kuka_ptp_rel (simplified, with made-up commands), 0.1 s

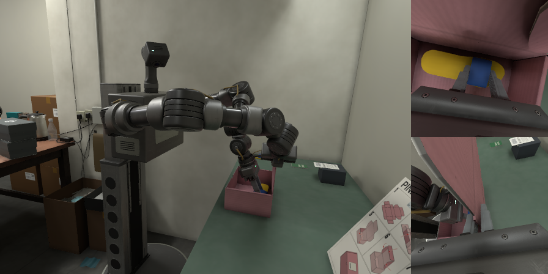R joints 104 29 -111 77 -30 47 -111, 624 -80 205, -9 78 -62, 99 11 0, 8. L joints 106 -9 -120 91 -63 -9 11, 568 -23 54, 43 2 -90, 1 -100 -1, 40. Torso joints 655. Base. Camera 663 -970 493, -33 92 -23, 94 34 3

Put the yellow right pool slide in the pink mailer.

R: GRIP(5.6)
L: PTP_REL {A1 -0.84, A2 -0.13, A3 -0.42, A4 -0.40, A5 0.32, A6 -0.63, A7 -0.18}
L: GRIP(34.6)
